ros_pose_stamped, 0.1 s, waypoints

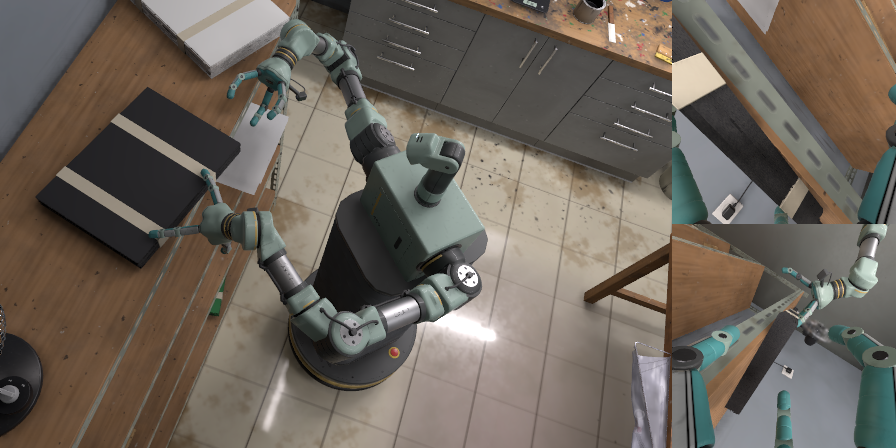R 326 -383 1243, 79 58 -19, 15 12 98, 110, tips 0 -63 147, 55 31 147, -55 31 147. L 561 -181 1190, 39 -63 -67, -36 57 -74, 142, tips 0 109 127, 91 -64 128, -97 -61 124. Camera 685 404 2428, -31 -32 -89, -88 45 15
right_pose: {position: {x: 0.3262, y: -0.3826, z: 1.2431}, orientation: {x: 0.346, y: 0.689, z: 0.568, w: 0.288}}
right_gripper: {position: 0.1103}
right_thumb: {thumb_x: 0.0000, thumb_y: -0.0631, thumb_z: 0.1467}
right_index: {index_x: 0.0548, index_y: 0.0314, index_z: 0.1465}
right_middle: {middle_x: -0.0548, middle_y: 0.0315, middle_z: 0.1465}
left_pose: {position: {x: 0.5609, y: -0.1811, z: 1.1900}, orientation: {x: -0.251, y: 0.880, z: -0.389, w: 0.110}}
left_gripper: {position: 0.1421}
left_thumb: {thumb_x: 0.0000, thumb_y: 0.1094, thumb_z: 0.1269}
left_index: {index_x: 0.0908, index_y: -0.0641, index_z: 0.1275}
left_middle: {middle_x: -0.0974, middle_y: -0.0613, middle_z: 0.1244}

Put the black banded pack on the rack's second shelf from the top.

right_pose: {position: {x: 0.3258, y: -0.3832, z: 1.2427}, orientation: {x: 0.346, y: 0.689, z: 0.568, w: 0.289}}
right_gripper: {position: 0.1101}
right_thumb: {thumb_x: 0.0000, thumb_y: -0.0632, thumb_z: 0.1466}
right_index: {index_x: 0.0551, index_y: 0.0316, index_z: 0.1465}
right_middle: {middle_x: -0.0551, middle_y: 0.0315, middle_z: 0.1465}
left_pose: {position: {x: 0.5260, y: -0.1772, z: 1.1920}, orientation: {x: -0.247, y: 0.890, z: -0.370, w: 0.105}}
left_thumb: {thumb_x: 0.0000, thumb_y: 0.1099, thumb_z: 0.1270}
left_index: {index_x: 0.0982, index_y: -0.0393, index_z: 0.1312}
left_middle: {middle_x: -0.0895, middle_y: -0.0387, middle_z: 0.1347}
